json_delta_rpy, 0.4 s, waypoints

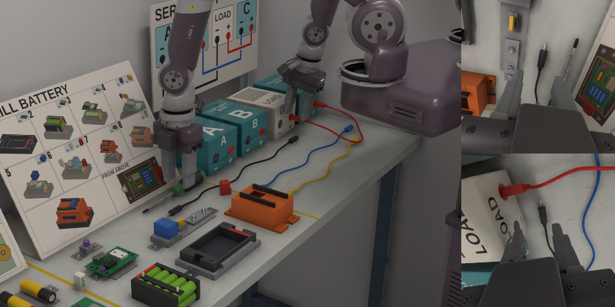R 436 -27 86, 17 3 -98, -96 -21 -18, 38. L 337 439 83, -1 -1 -100, 98 21 -1, 40. Base. Camera -736 1294 744, 67 -62 -40, -68 -74 1

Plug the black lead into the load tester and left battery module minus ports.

{"right": {"position": {"x": 1.4, "y": 3.4, "z": -36.7}, "rotation": {"roll": 0.4, "pitch": 0.2, "yaw": -0.5}, "grip": 0.33}, "left": {"position": {"x": 5.0, "y": 5.6, "z": -36.7}, "grip": 0.33}, "base": {"forward": -0.1, "left": 0.0, "turn_left": 0.0}}
